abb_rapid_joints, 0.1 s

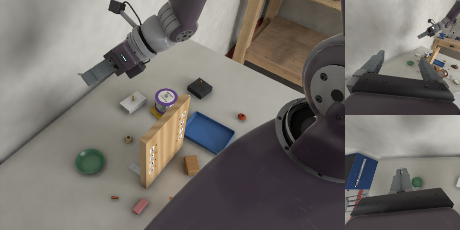R joints 17 25 71 65 -83 -49 -124, 500 -146 280, 51 63 -59, 47 -77 -43, 4. L joints 73 70 21 118 -110 -75 149, 288 243 307, 75 -66 -7, -66 -75 -7, 94. Torso joints 917. Base. Camera 70 126 770, 37 -50 -78, -75 -66 7
T_ROB_R: MoveAbsJ [16.8,24.8,71.1,64.8,-83.1,-49.3,-124.0], vmax, fine, tool0;
T_ROB_R: g_MoveTo 4.3;
T_ROB_L: MoveAbsJ [72.9,70.3,20.7,117.5,-109.5,-75.2,149.3], vmax, fine, tool0;
T_ROB_L: g_MoveTo 94.0;
Set_torso [917.5];
Set_base [0.0,0.0,0.0];

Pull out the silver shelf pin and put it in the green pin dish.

T_ROB_R: g_MoveTo 0.0;
